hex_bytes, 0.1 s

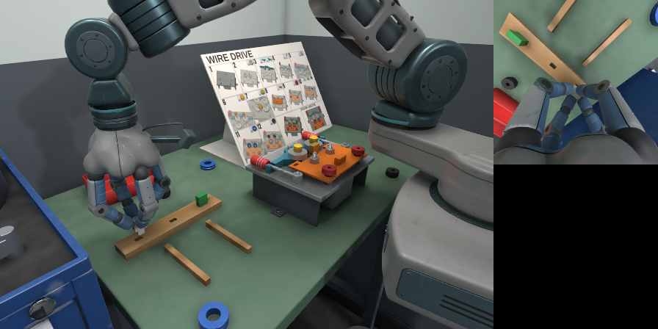R -187 302 413, 0 100 0, -69 0 -72, 18, tips 0 -19 157, 14 0 157, 0 18 157, -12 0 157. Base. Camera 364, -1 45 89, 100 1 0

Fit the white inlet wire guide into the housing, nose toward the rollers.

857724792800800800FB7800800800800800800800800800800800800800800800
